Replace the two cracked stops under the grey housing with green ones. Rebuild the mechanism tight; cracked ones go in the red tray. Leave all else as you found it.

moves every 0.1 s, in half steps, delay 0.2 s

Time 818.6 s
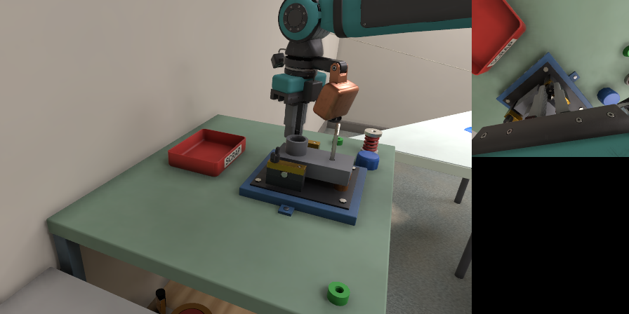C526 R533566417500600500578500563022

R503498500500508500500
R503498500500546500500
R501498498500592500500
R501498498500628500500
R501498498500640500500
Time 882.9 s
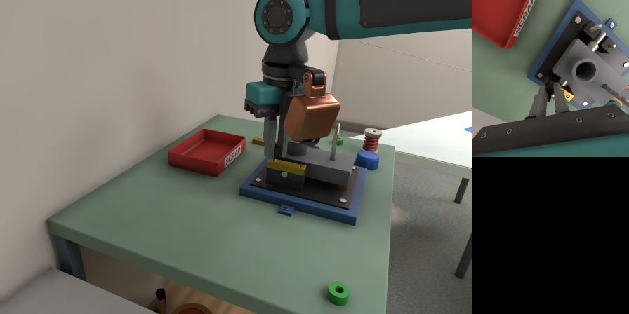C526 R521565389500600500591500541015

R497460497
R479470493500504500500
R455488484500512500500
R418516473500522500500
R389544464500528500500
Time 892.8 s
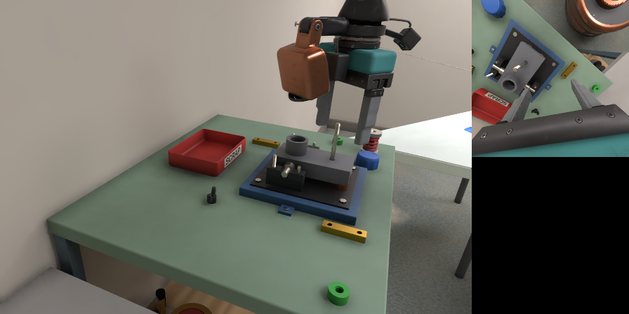C526 R543544380500600499529499404079

R490582578500592500500
R495602551500562500500
R497604528500534500500
R499582509
R501560502
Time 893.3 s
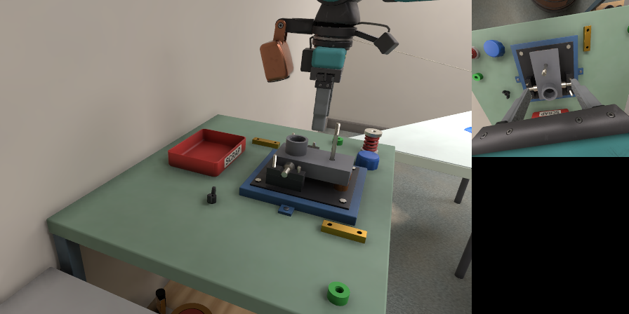C526 R541552396500600499465499407079

R502532499503500501500
hold
hold
hold
R502506499
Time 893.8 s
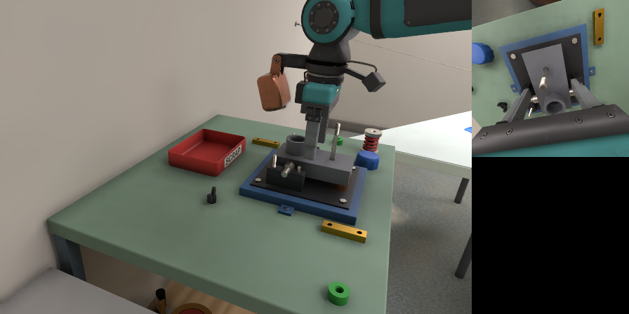C526 R541565397500600500459500409079

R502516499
R502530499
R502538499
R502536499
R502528499
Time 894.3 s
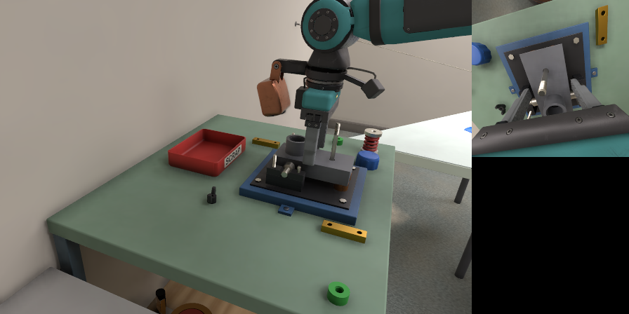C526 R540568397500600500459500409079

hold
R502504499
hold
R504498498500500500481
R502498499
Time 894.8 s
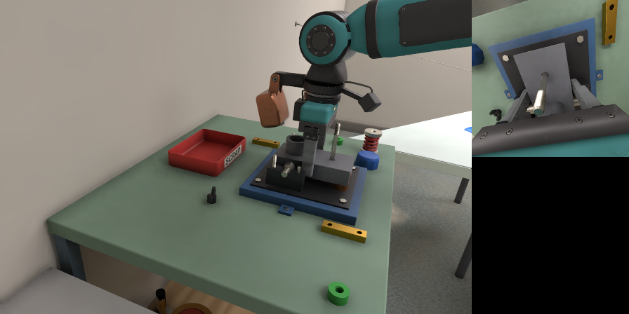C526 R540573397500600500459500409079

hold
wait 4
R502488499
R502474499
R502450499
R502428499
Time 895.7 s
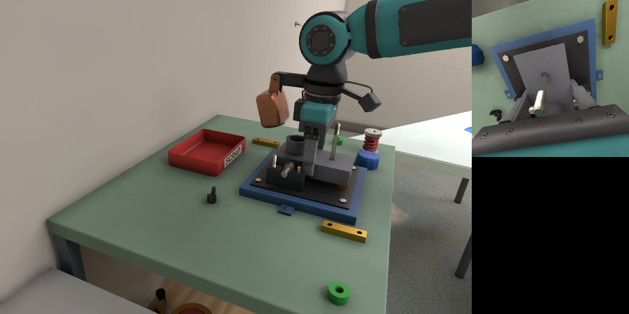C526 R541573397500600500459500409072

R502412499
R502410499
R502408499
R502412499
R502412499
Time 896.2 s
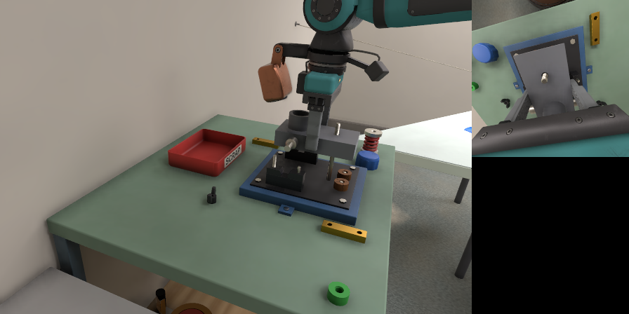C526 R541557397500600500459500409072

R502414499
R502422499
R498436495
R488458479
R475478459
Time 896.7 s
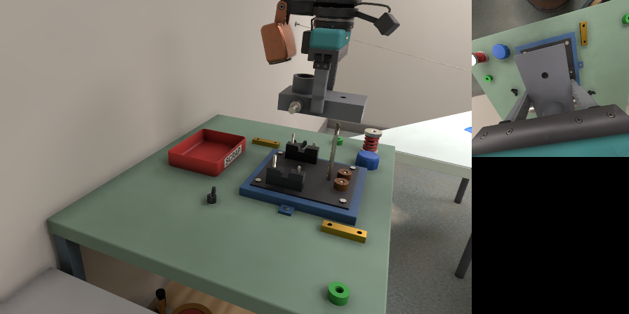C526 R541541397500600500459500409072

R457494429
R443510407
R436542395
R433576390
R431604390
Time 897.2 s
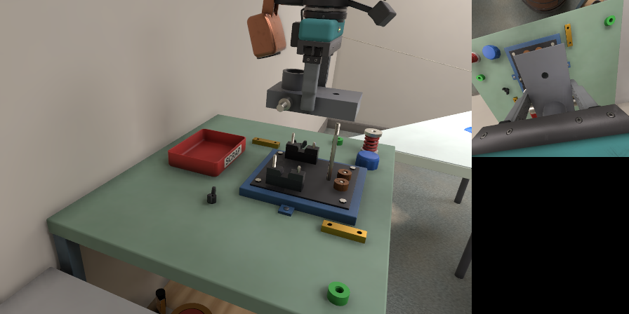C526 R533540386500600500459501409072

R433618390
R436622395
R441622402
R456612426
R472600451
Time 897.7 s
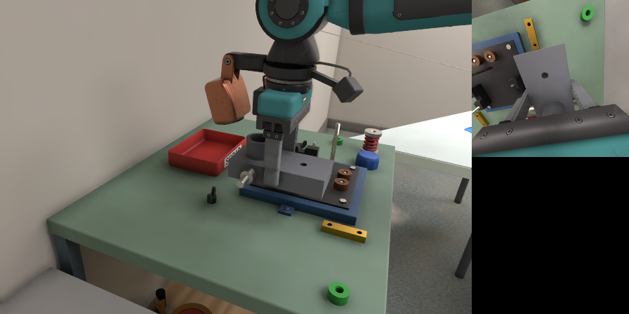C526 R517566361501600501459501409072

R489574476
R499548492
hold
R503506501
hold
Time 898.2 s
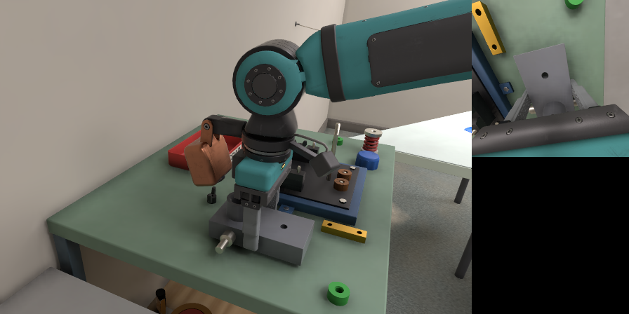C526 R513582355500600500459500409072

hold
R503494501
hold
hold
R502494499
R502498499500500500513
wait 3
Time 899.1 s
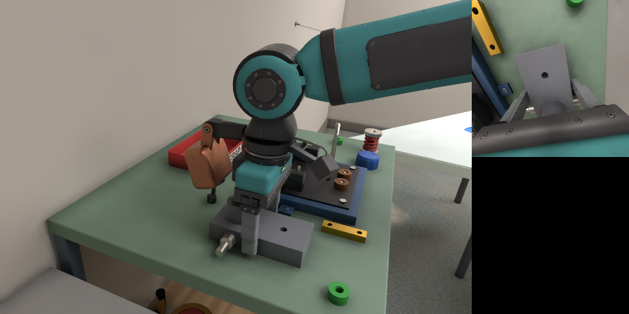C526 R513582355500600500459500409085

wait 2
R503482501
R503464501
R503432501
R504410500500496500500
R512398508500484500500
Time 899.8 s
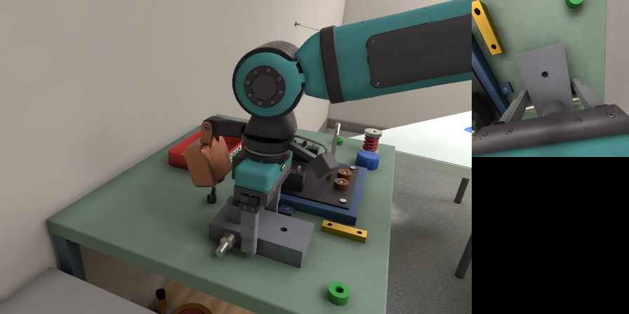C526 R513580355500600500459500409085

R525406517500466500460
R542434533499440498460
R555464542499416496465
R565488551499400496500
R569496554499394496500
